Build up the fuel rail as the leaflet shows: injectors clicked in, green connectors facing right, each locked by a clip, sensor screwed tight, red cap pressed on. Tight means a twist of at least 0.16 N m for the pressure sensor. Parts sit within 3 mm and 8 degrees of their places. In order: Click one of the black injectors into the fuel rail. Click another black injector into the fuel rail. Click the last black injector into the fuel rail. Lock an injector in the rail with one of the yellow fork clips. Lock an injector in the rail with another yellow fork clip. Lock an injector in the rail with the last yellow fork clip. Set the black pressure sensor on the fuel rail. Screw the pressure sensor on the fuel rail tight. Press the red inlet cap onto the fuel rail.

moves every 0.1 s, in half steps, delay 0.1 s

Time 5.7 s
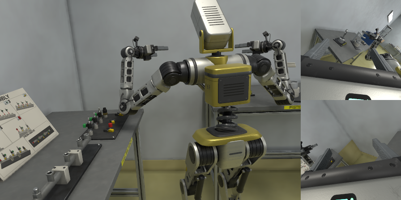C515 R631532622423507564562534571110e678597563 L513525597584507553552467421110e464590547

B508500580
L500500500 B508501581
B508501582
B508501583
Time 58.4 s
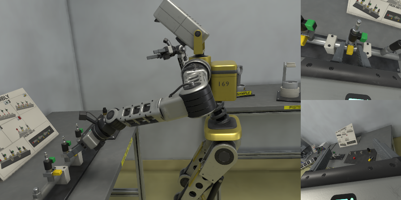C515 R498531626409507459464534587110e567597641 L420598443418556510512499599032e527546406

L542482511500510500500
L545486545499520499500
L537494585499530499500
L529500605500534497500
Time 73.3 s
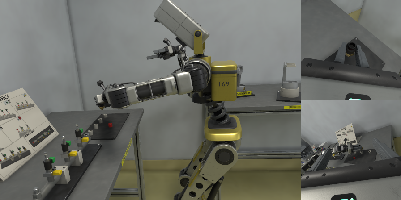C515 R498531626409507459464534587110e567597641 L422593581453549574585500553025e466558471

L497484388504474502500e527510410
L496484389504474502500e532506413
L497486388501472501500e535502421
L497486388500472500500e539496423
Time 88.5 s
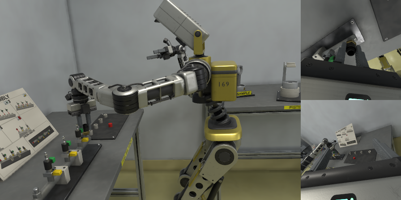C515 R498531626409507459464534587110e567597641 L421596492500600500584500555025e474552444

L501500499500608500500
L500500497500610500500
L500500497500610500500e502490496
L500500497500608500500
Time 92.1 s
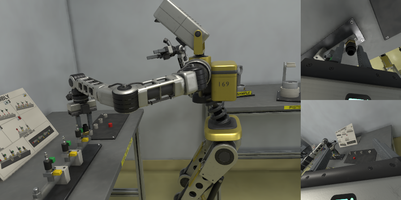C515 R498531626409507459464534587110e567597641 L421597492500600500573500568035e474551444

L500500500500392500500
L500500500500392500500
L500500500500392500500
L500500500500392500500
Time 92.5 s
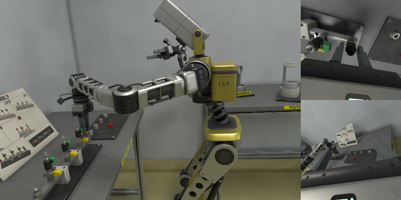C515 R498531626409507459464534587110e567597641 L421597492500600500500500600035e474552444

L500500500500392500500
L500500500500390500500
L500500500501390501500
L500500500501392501500
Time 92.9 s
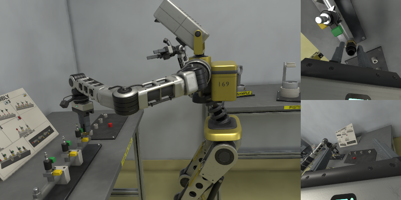C515 R498531626409507459464534587110e567597641 L421597492500600500426500567035e474553444

L500500500501416499500
L500500500501460499500
hold
hold
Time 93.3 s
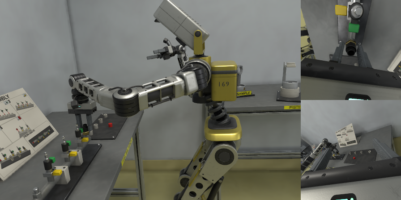C515 R498531626409507459464534587110e567597641 L421597492500600501403500524035e474554444

hold
L500500500500500500465
hold
hold
hold
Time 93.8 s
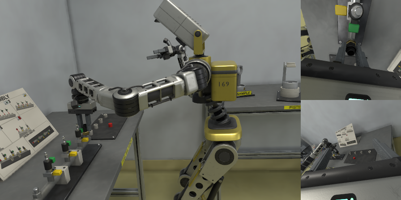C515 R498531626409507459464534587110e567597641 L421597492500600501403500525025e474554444

L500500500499526499500
L500500500497570500500
L500500500499598501500
L500500500500606500500
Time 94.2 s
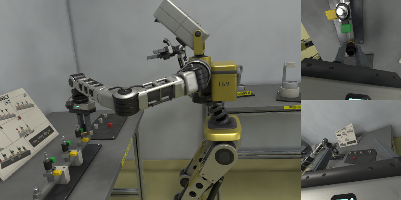C515 R498531626409507459464534587110e567597641 L421597492500600500417500556025e474554444

L500500500499608501500
L500500500499610501500
L501500499500610500500
L501500499500608500500e500490497
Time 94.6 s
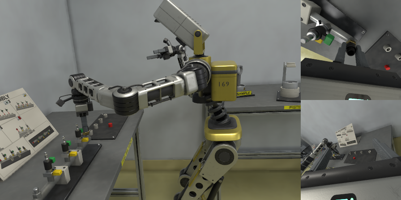C515 R498531626409507459464534587110e567597641 L421597492500600500486500599025e474553444

L501500499499608501500
L501500499499608501500
L501500499499610501500
L501500499499610501500
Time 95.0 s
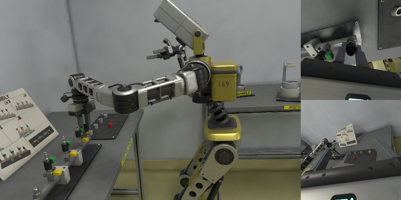C515 R498531626409507459464534587110e567597641 L421597492500600500563500578025e474552444

L501500499499608501500
L501500499499608501500
L501500499499608501500
L501500499499608501500
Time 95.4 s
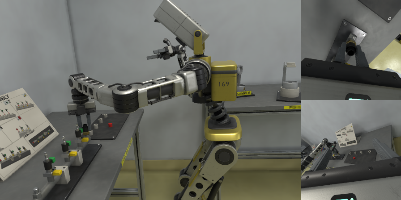C515 R498532626409507459464534587110e567597641 L421597492500600500600500506025e474551444

L499500499500610500500
L499500499500610500500
L499500499500608503500
L500500500501608501500
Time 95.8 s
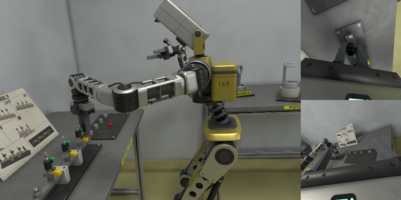C515 R498531626409507459464534587110e567597641 L421597492500600500571500430025e474551444

L500500500500608500500
L500500500500608500500
L500500500500610500500
L500500500500610500500
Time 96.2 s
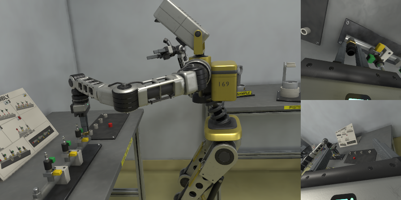C515 R498531626409507459464534587110e567597641 L421597492500600500497500400025e474550443

L500500500500584500500
L500500500500540500500
hold
hold
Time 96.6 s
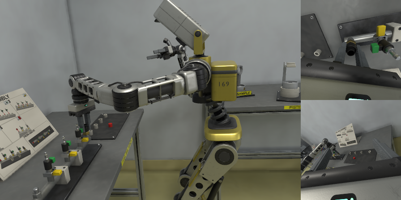C515 R498531626409507459464534587110e567597641 L421597492500600500450500414025e474550443

L500500500500500500510
L500500500500500500509
hold
hold
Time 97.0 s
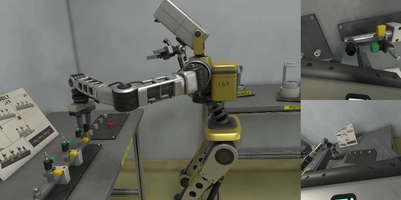C515 R498531626409507459464534587110e567597641 L421597492500600500450500414034e474550443

L500500500500492500500
L500500500500454500500
L500500500500412500500e501498499
L500500500501394501500
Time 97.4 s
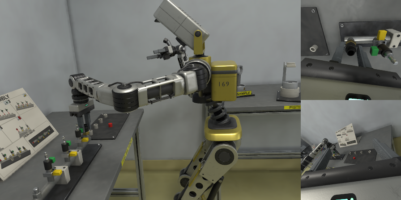C515 R498531626409507459464534587110e567597641 L421597492500600500472500404034e474550443

L500502500501392501500
L500502500500392500500
L500500500500392500500
L500498500500392500500
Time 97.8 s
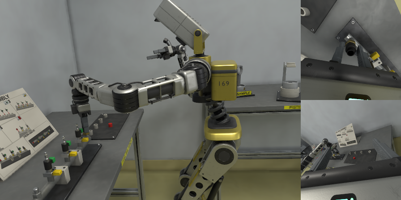C515 R498532626409507459464534587110e567597640 L421597492500600500543500410034e474551443

L500500500501390499500
L500500500503390500500
L500500500500392500500e502494496
L500500500500392500500
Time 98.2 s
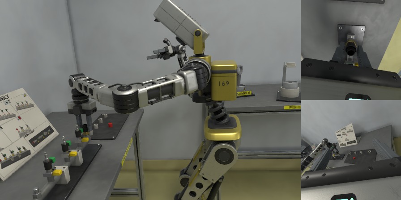C515 R498531626409507459464534587110e567597641 L421597492500600500598500481034e474552443

L500498500500392500500
L500500500500392500500
L500500500500392500500
L500500500500392500500
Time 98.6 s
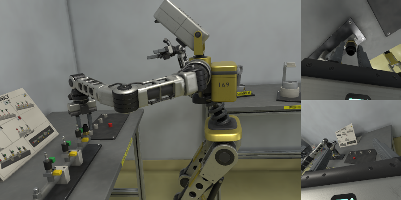C515 R498531626409507459464534587110e567597642 L421597492500600500580500559034e474551443

L500500500500390500500
L500502500500390500500
L500500500500392500500
L500500500500392500500
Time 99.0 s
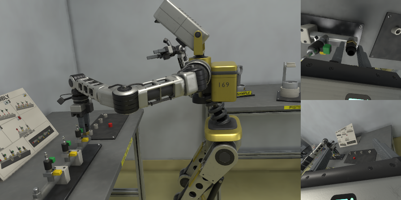C515 R498531626409507459464534587110e567597642 L421597492500600500510500599034e474552444

L500500500500392500500
L500500500500392500500
L500500500500392500500
L500500500500390500500
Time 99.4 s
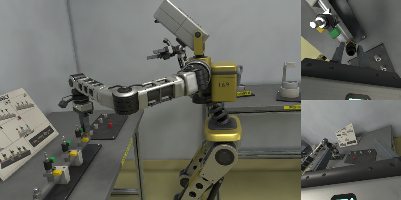C515 R498531626409507459464534587110e567597642 L421597492500600500434500575034e474553444

L500500500500398500500
L500500500500438500500
hold
L500500500500498500500
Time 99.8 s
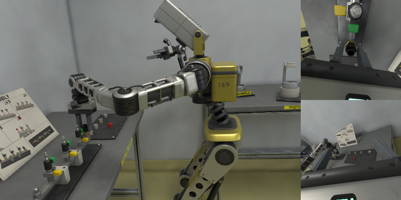C515 R498531626409507459464534587110e567597642 L421597492500600500403500525034e474554444

hold
L500500500500500500466
hold
hold
hold
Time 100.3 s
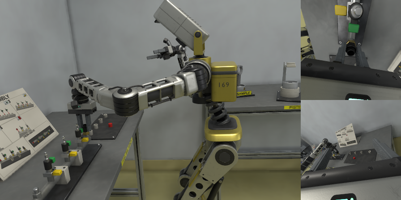C515 R498531626409507459464534587110e567597642 L421597492500600500403500525025e474554444

L500500500500508500500
L500500500500546500500
L500500500500586500500
L500500500500604500500
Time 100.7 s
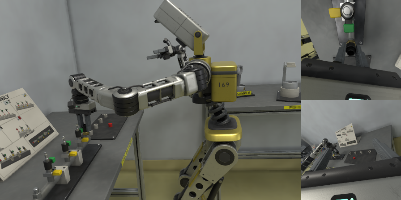C515 R498531626409507459464534587110e567597642 L421597492500600500408500539025e474554444

L500500500500608500500
L500500500500610500500
L501500499500610500500
L501500499500608500500
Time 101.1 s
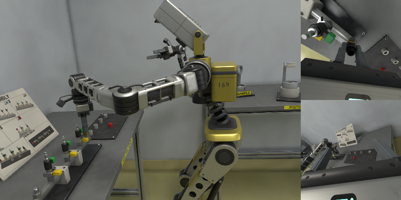C515 R498531626409507459464534587110e567597642 L421597492500600500476500597025e474553444

L501500499500608500500
L501500499500608500500
L501500499499608501500e502488496
L501500499499610501500
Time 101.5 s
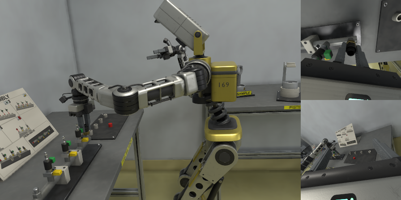C515 R498531626409507459464534587110e567597642 L421597492500600500555500584025e474553444

L501500499500610500500
L501500499500608500500
L501500499499608501500
L501500499499608501500
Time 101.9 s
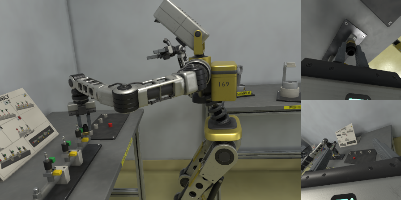C515 R498532626409507459464534587110e567597641 L421597492500600500597500526025e474551443

L500500497499608501500
L500500497499610501500
L499500499500610500500
L499500499500608500500
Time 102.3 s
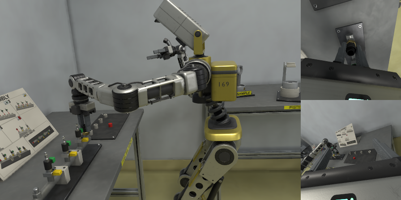C515 R498531626409507459464534587110e567597641 L421597492501600500578500438025e474551443

L499500499499608501500
L499500499500608500500
L499500499500608500500
L499500499501608501500
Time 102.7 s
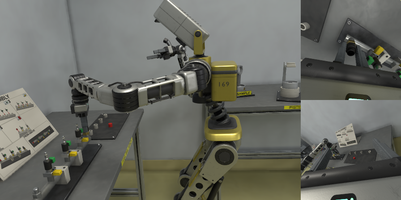C515 R498531626409507459464534587110e567597641 L421597492501600500507500400025e474550443

L500500500501602501500
L500500500500564500500
hold
hold
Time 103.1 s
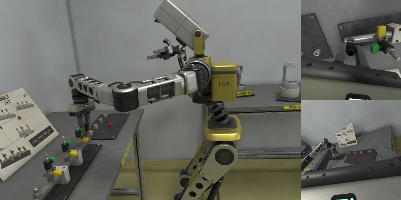C515 R498531626409507459464534587110e567597641 L421597492500600500450500413025e474550443

hold
L500500500500500500510
hold
hold
L500500500
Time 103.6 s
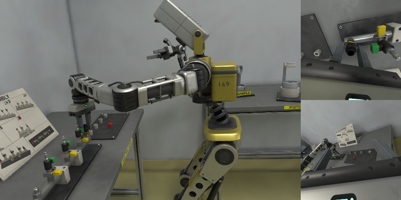C515 R498531626409507459464534587110e567597641 L421597492500600500450500413035e474550443

L500500500500476500500
L500500500501434501500
L500500500500404500500
L500500500500394500500
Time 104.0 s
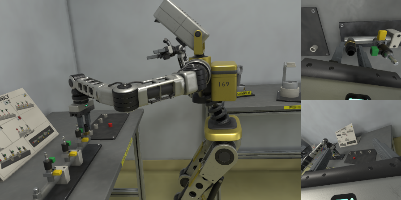C515 R498531626409507459464534587110e567597641 L421597492500600500463500407035e474550443

L500500500500394500500
L500500500500394500500e500498500
L500500500500394500500
L500500500500394500500
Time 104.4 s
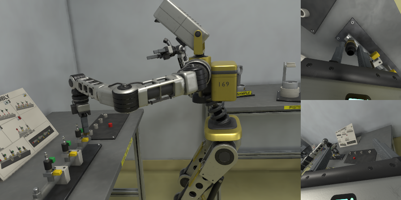C515 R498531626409507459464534587110e567597641 L421597492500600500550500413035e474551443

L500502500500394500500
L500500500501394501500
L500500500501394501500
L500500500500392500500
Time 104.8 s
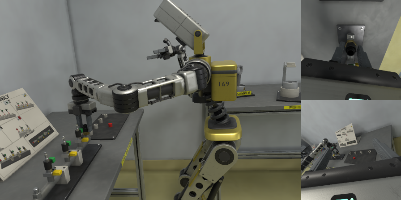C515 R498531626409507459464534587110e567597641 L421597492500600500597500477035e474551443

L500500500500394500500
L500500500500394500500
L500500500500394500500e500498500
L500500500500394500500
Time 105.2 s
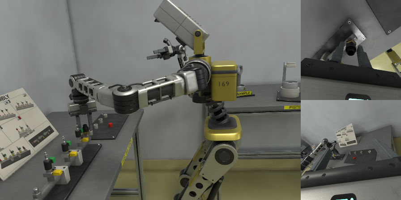C515 R498531626409507459464534587110e567597641 L421597492500600500584500555035e474552444

L500500500500394500500
L500500500500394500500
L500500500500394500500
L500500500501394501500
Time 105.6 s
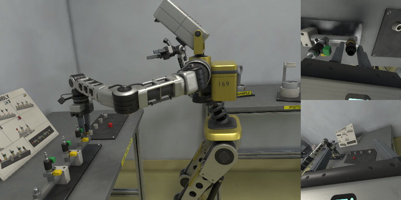C515 R498531626409507459464534587110e567597641 L421597492500600500518500598035e474552444

L500500500501394501500
L500500500500394500500
L500500500500394500500
L500500500500394500500
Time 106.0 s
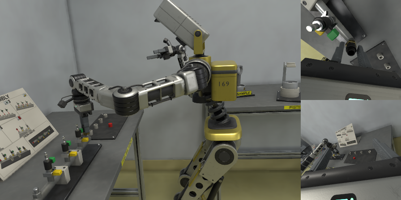C515 R498531626409507459464534587110e567597641 L421597492500600500449500586035e474553444

L500500500501392499500e500500500
L500500500501392499500
L499500499500394500500
L500500500500394500500
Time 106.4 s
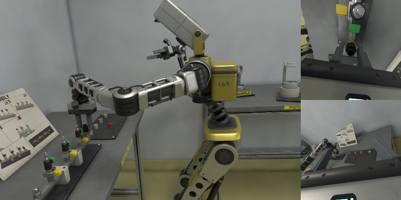C515 R498531626409507459464534587110e567597641 L421597492500600500401500512035e474554444

L500500500500418500500
L500500500500462500500
hold
hold
